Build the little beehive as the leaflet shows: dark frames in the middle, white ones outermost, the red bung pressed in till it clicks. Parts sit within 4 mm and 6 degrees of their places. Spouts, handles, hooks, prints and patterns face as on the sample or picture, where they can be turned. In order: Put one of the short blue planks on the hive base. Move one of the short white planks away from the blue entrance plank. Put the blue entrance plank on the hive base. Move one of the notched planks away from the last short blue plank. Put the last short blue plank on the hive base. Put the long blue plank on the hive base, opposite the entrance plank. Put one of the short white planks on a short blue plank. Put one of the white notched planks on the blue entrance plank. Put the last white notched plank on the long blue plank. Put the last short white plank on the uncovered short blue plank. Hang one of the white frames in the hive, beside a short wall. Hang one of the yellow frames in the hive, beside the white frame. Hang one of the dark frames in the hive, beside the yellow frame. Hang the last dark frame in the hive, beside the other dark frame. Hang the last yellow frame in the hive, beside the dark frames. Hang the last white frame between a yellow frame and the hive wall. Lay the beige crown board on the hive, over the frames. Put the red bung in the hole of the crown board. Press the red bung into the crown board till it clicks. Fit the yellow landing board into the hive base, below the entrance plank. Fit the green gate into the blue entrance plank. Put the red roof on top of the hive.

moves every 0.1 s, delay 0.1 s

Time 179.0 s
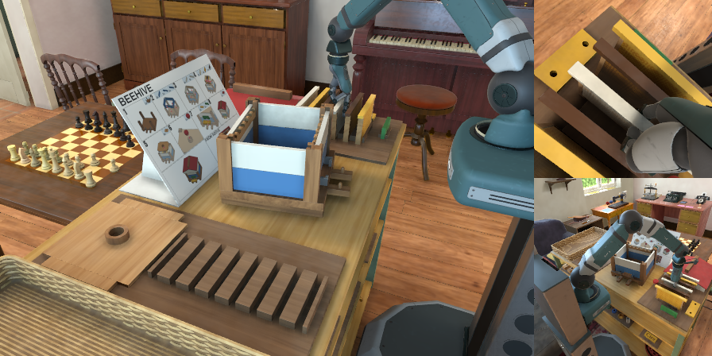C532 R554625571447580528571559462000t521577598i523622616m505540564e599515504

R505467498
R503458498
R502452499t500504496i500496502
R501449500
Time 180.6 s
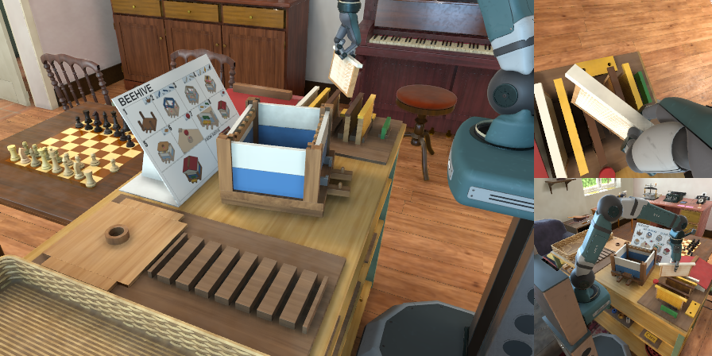C532 R553586557440580491579560513000t521577598i523618618m505540564e610499486

R499498488499480500500
R500498489500481500500
R500497490500481500500
R500497490500481500500
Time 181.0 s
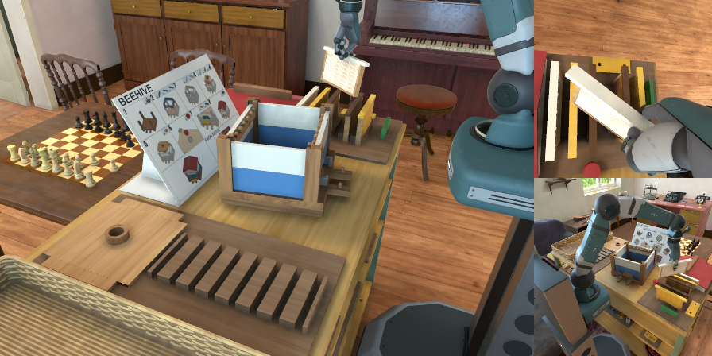C532 R553585552446580474572560535000t521577598i523618618m505540564e611498484

R500498490500481500500
R501498490500481500500
R502498490500481500500
R502498491500481500500
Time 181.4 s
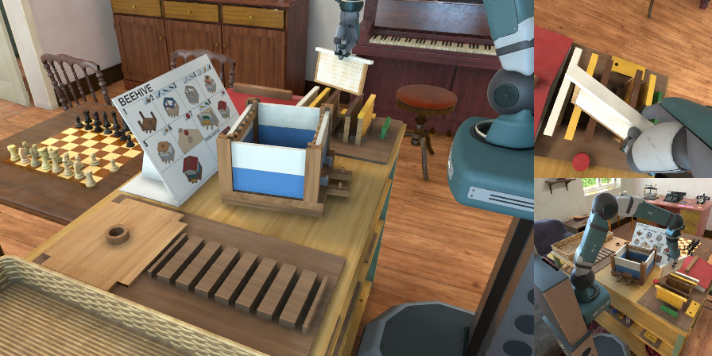C532 R553584547455580460559560554000t521577598i523618618m505540564e612497482

R501498492500481500500
R501498492500480500500
R502498492500480500500
R502498492500481500500
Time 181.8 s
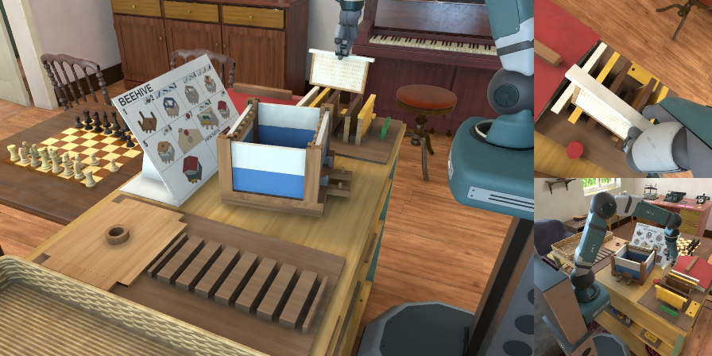C532 R554583543467580450544560567000t521577598i523618618m505540564e612496481

R502497493500481500500
R502497494500481500500
R502498494500481500500
R502498494500481500500
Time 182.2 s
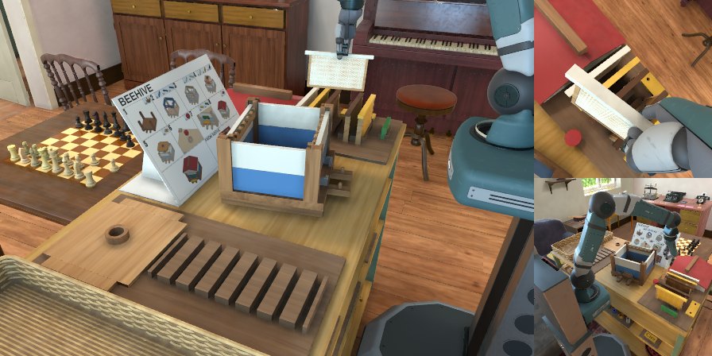C532 R556582540483580442523560576000t521577598i523618618m505540564e613496480

R502498494500481500500
R502498495500481500500
R502498495500481500500
R501497496500481500500
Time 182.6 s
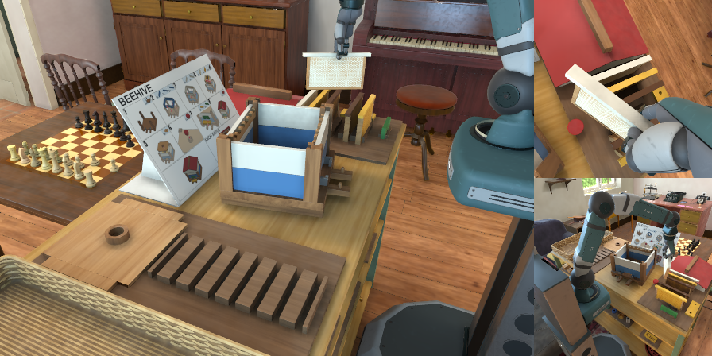C532 R557582537502580440498560580000t521577598i523618618m505540564e613496479

R501497496500481500500
R501498496500481500500
R502498497500481500500
R501498497500481500500
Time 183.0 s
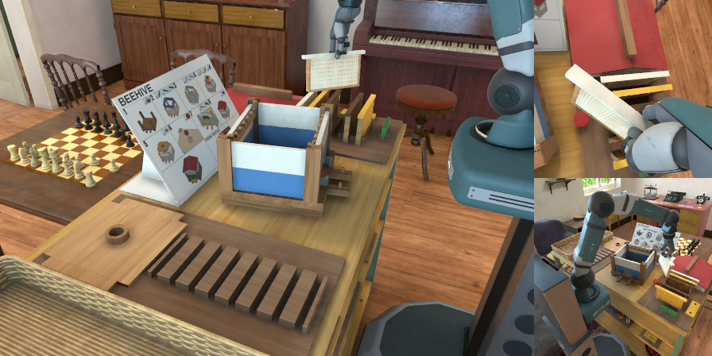C532 R559581536519580443475560576000t521577598i523618618m505540564e613496479

R501498498500481500500
R500498498500481500500
R500498498500480500500
R500498498500480500500
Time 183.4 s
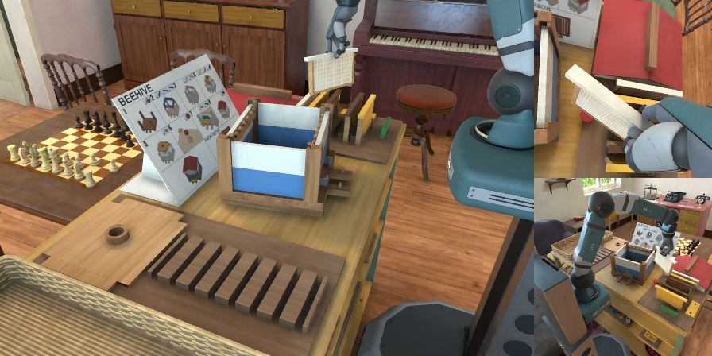C532 R559580535534580451454560566000t521577598i523618618m505540564e612496479

R500498498500481500500
R499498499500481500500
R498498499500481500500
R498497499500481500500
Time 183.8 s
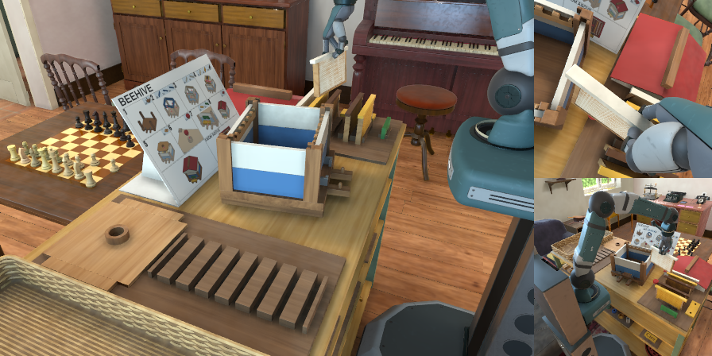C532 R559579535547580462438560550000t521577598i523618618m505540564e611496479

R498497499500481500500
R498498499500481500500
R497498499500481500500
R497498500500481500500
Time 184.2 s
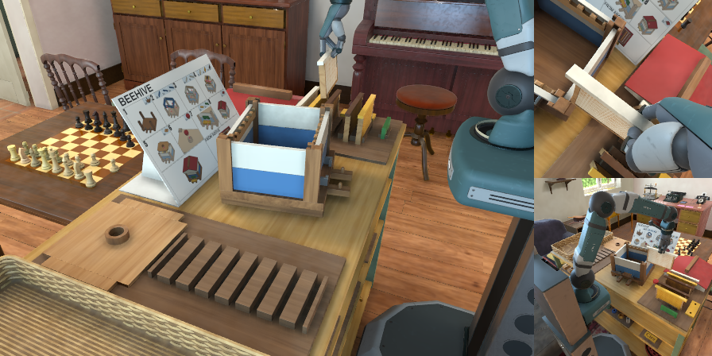C532 R559578535556580477426560530000t521577598i523618618m505540564e610496478

R496498500500481500500
R496498499500481500500
R495498499500481500500
R495498499500481500500
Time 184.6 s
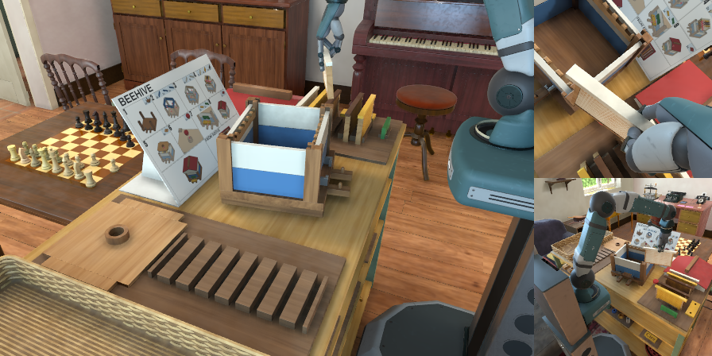C532 R557577536560580494421560508000t521577598i523618618m505540564e609496478

R495498500500482500500
R497499500500489500500
hold
hold
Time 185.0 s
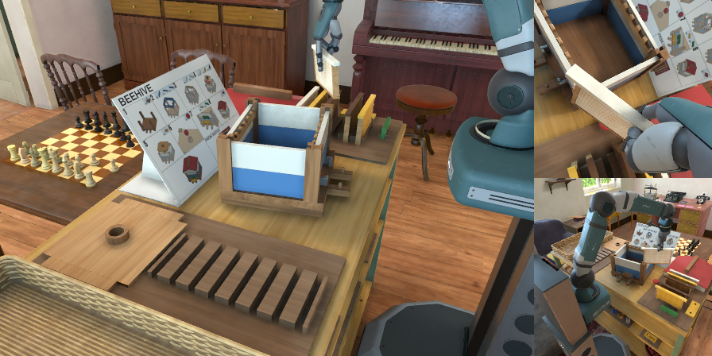C532 R556577536560580504420560494000t521577598i523618618m505540564e608497478

R498498499500492500500
R495498499500484500500
R493498498500481500500
R493498498500481500500
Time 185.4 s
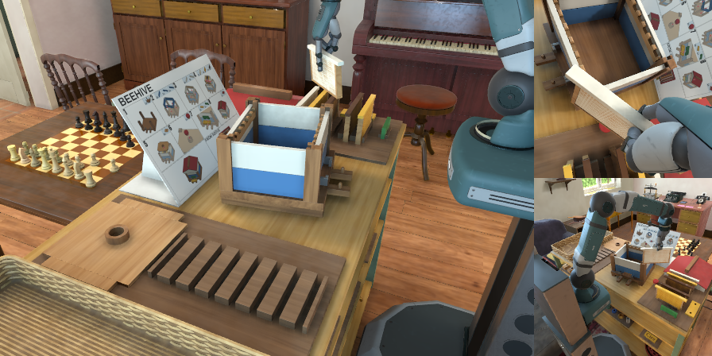C532 R554576536558580515423560480000t521577598i523618618m505540564e607497478

R493498498500481500500
R492498498500481500500
R491498497500481500500
R491497495500483500500
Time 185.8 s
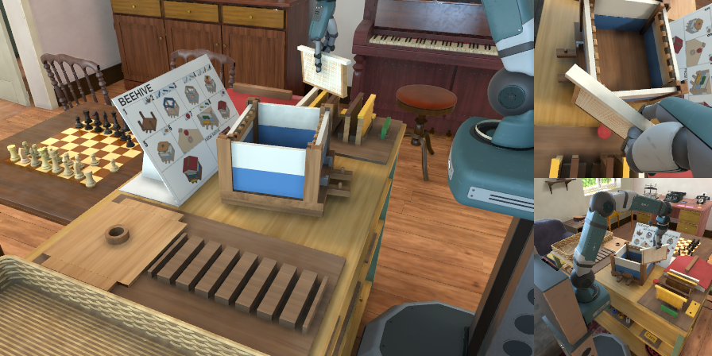C532 R550576536552580531432560459000t521577598i523618618m505540564e606497477

R491498487500493500500
R490498480500505500500
R492499478500514500500
R494500480500518500500
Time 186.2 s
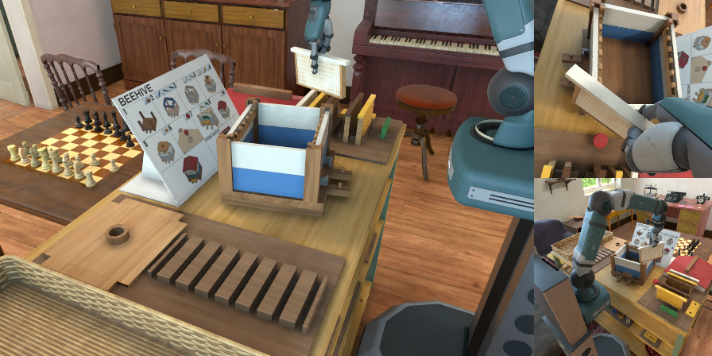C532 R546575529552580530431560460000t521577598i523618618m505540564e605496474

R495500481500520500500
R495500481500520500500
R495500481500519500500
R494500480500519500500
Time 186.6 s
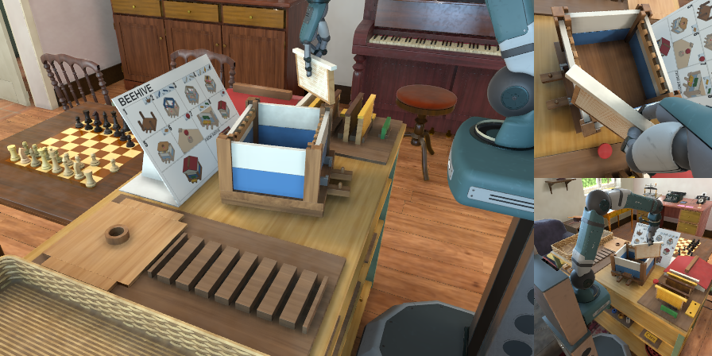C532 R544575520559580514422560482000t521577598i523618618m505540564e606496472

R494499480500519500500
R493499480500519500500
R493500480500520500500
R493500480500520500500
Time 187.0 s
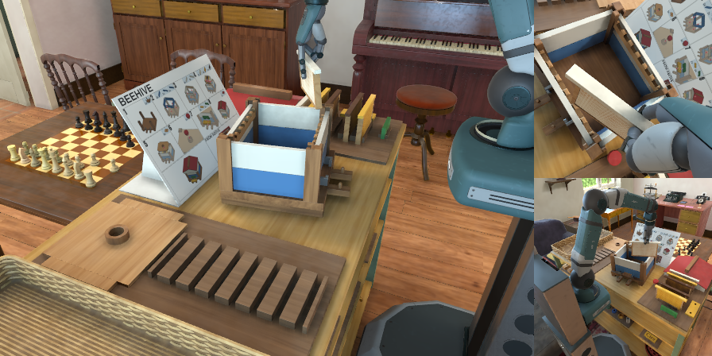C532 R541575511560580496420560505000t521577598i523618618m505540564e606495469

R493500480500519500500
R492500480500519500500
R491500480500519500500
R491500480500519500500
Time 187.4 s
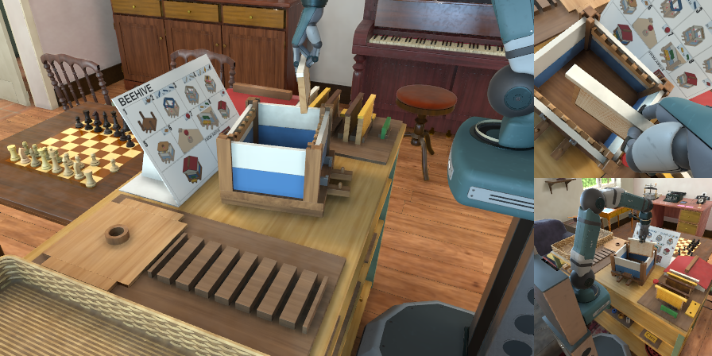C532 R538575502557580480425560527000t521577598i523618618m505540564e607494467

R491500480500519500500
R491499480500520500500
R490499480500520500500
R489500480500519500500
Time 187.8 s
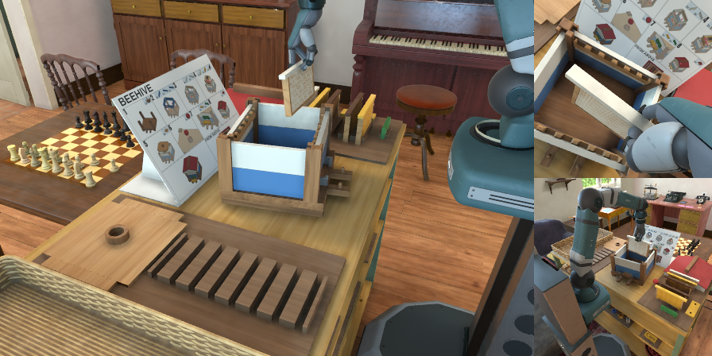C532 R533575492549580464436561547000t521577598i523618618m505540564e607494465

R489500480500519500500
R489500481500519500500
R488500481500520500500
R488500481500520500500
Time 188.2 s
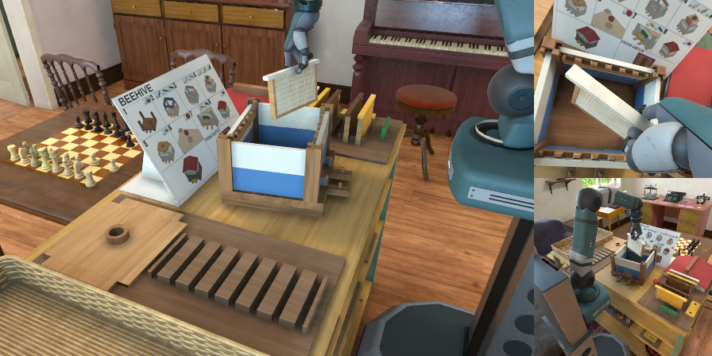C532 R529575485539579453450561561000t521577598i523618618m505540564e606494463

R488500481500519500500
R487499482500519500500
R487499482500519500500
R487500482500519500500
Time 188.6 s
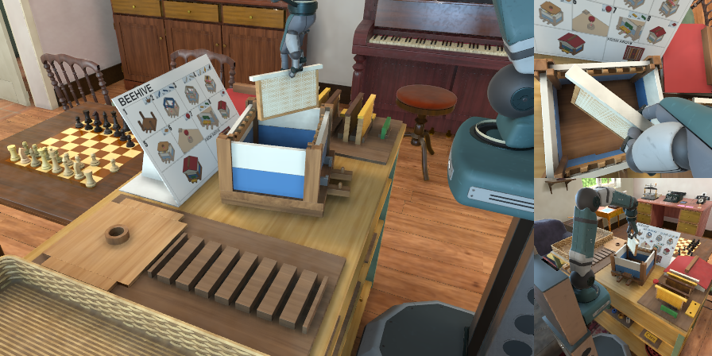C532 R522575475522579444472561574000t521577598i523618618m505540564e604494461

R487500482500520500500
R486500483500520500500
R486500483500519500500
R486500484500519501500
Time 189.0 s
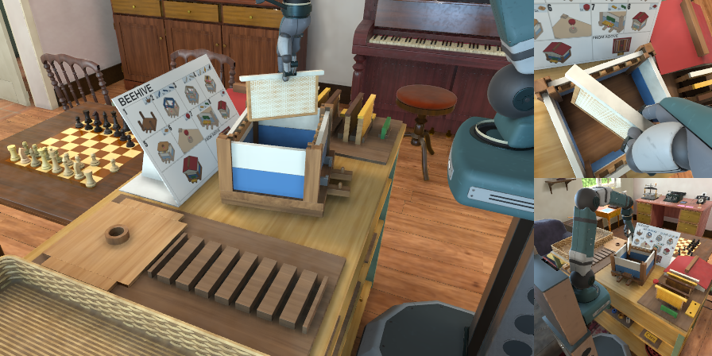C532 R515575468506580440495560579000t521577598i523618618m505540564e602495459

R486500484500519501500
R486500484500519500500
R486502485500519500500
R487506487500518500500
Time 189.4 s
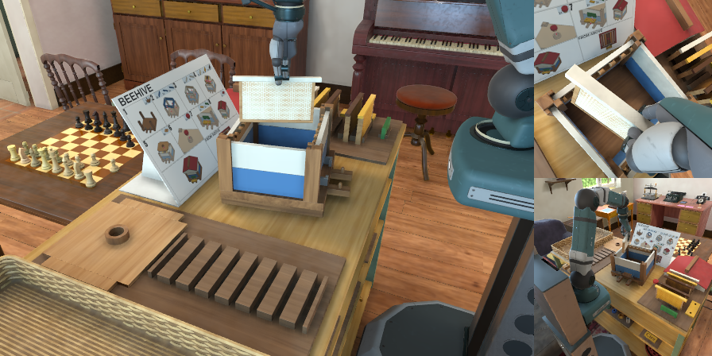C532 R509575462490580441514560579000t521577598i523618618m505540564e600496457

R492510492500512500500
R497513497
R500510500
R500504500
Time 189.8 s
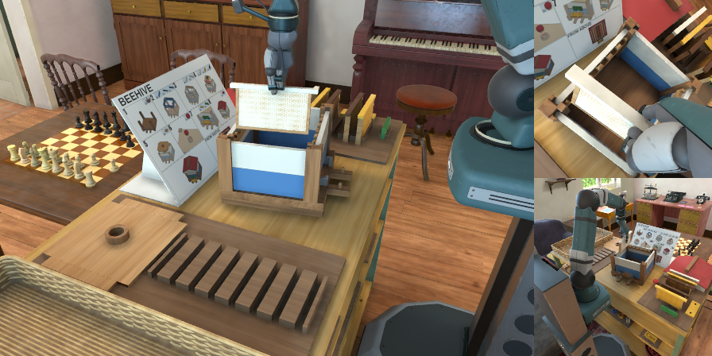C532 R506580459482580443525560576000t521577598i523618618m505540564e597497456

hold
hold
R499505500500503499500
R499512499500506498500
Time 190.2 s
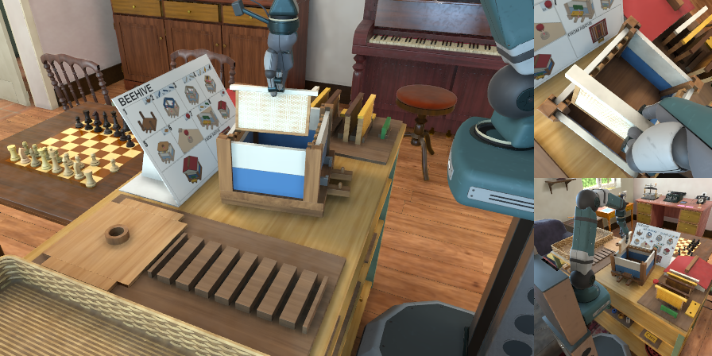C532 R506581459482580443527560575000t521577598i523618618m505540564e596497456

R499522497
R499529496
R499531496
R499531495
